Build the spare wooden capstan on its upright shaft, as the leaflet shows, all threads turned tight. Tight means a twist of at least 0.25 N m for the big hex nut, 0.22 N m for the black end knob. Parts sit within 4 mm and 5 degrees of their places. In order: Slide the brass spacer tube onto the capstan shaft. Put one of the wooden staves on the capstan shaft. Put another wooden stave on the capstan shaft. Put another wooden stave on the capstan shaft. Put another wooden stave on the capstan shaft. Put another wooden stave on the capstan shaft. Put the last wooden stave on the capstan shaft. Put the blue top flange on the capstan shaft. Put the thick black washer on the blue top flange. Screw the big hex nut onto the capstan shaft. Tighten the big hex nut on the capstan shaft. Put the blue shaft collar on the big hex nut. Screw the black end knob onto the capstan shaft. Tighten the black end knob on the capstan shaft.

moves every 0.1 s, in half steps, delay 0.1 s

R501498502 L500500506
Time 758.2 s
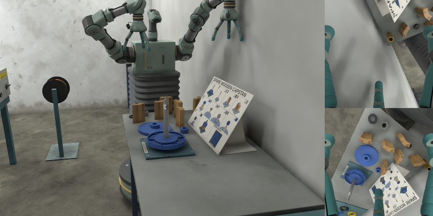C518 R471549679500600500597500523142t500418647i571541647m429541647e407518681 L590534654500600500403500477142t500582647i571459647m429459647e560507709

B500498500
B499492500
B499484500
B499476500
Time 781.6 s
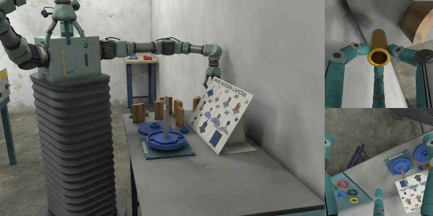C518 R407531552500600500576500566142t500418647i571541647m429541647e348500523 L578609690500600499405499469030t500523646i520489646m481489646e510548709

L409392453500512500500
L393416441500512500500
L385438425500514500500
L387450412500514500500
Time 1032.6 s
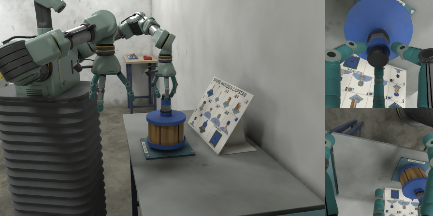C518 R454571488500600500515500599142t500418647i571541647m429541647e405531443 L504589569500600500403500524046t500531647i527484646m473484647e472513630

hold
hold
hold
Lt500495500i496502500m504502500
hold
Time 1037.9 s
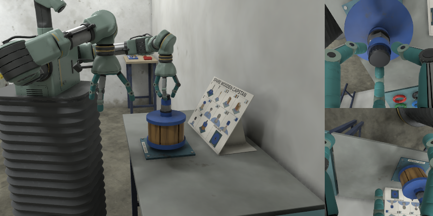C518 R454571488500600500515500599142t500418647i571541647m429541647e404531443 L505589570501600501594499534046t500531646i526484646m472485647e480541635

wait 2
L497478503t500503500i503499501m498498500
L495456504t500511500i510495501m491494500
L485434504t500511500i511495500m490494500
L470422504
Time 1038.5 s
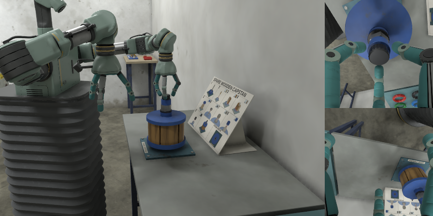C518 R455571488500600500515500599142t500418647i571541647m429541647e404531443 L505585570501600501594499534057t500537647i531482647m468482647e480537635

L452412506i504498500
L440408507
L444420508
L454438507
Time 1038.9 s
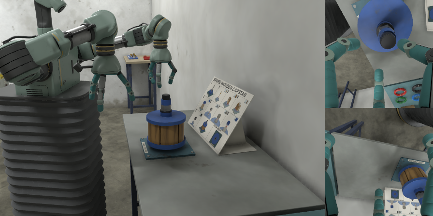C518 R454571488500600500515500599142t500418647i571541647m429541647e404531443 L497570570501600501594499534069t500542646i537479647m463479647e476524637

L473464506
hold
hold
hold
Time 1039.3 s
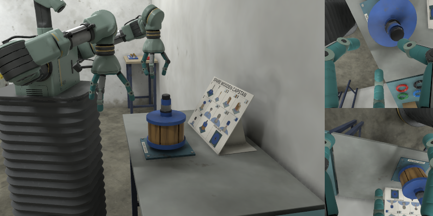C518 R454571488500600500515500599142t500418647i571541647m429541647e405531443 L492564571501600501594499534069t500542646i537479647m463479647e475520637

hold
hold
hold
hold
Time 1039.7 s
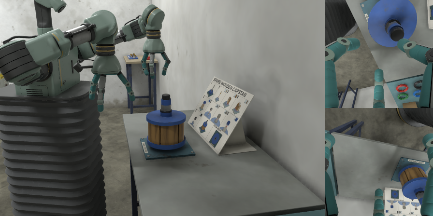C518 R454571488500600500515500599142t500418647i571541647m429541647e405531443 L493565571501600501594499534069t500542646i537479647m463479647e475520637

hold
hold
hold
hold
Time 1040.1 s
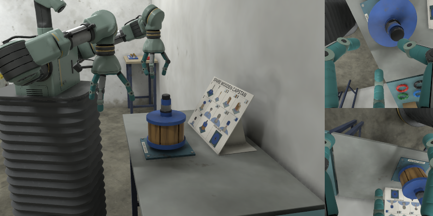C518 R454571488500600500515500599142t500418647i571541647m429541647e405531443 L493565571501600501594499534069t500542646i537479647m463479647e475520637

hold
hold
hold
hold
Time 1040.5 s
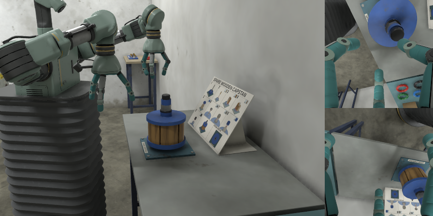C518 R455571488500600500515500599142t500418647i571541647m429541647e405531443 L493565571501600501594499534069t500542646i537479647m463479647e475520637

done
